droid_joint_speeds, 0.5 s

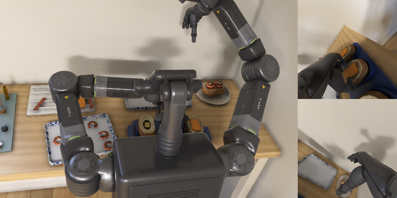R joints 133 31 -74 69 -98 103 -143, 560 -203 1226, 0 0 -100, 100 0 0, 96, tips 15 -12 123, 21 106 124, 4 106 125, -13 107 122, -28 104 102. L joints 108 13 -87 113 84 -55 4, 364 -131 920, 22 -3 -97, 11 99 0, 24, tips 17 -19 107, 16 -74 108, 6 -44 70, -10 -41 61, -22 -40 55. Torso joints 185. Base. Camera -430 213 1732, 74 -22 -63, -19 -98 11

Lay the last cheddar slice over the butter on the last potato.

[0.00, 0.00, 0.00, 0.00, 0.00, 0.00, 0.00, 0.00, 0.000, 0.000, 0.000, 0.000, 0.000, 0.000, 0.000, 0.000, 0.000, 0.000, 0.000, 0.000, 0.000, 0.000, 0.000, -0.04, 0.46, 0.11, -0.03, 0.41, -0.11, -0.51, 0.71, -0.001, 0.003, -0.002, 0.000, -0.006, 0.000, 0.000, 0.000, 0.009, 0.000, 0.000, 0.006, -0.001, 0.000, 0.005, 0.001, 0.000, 0.000, 0.000]
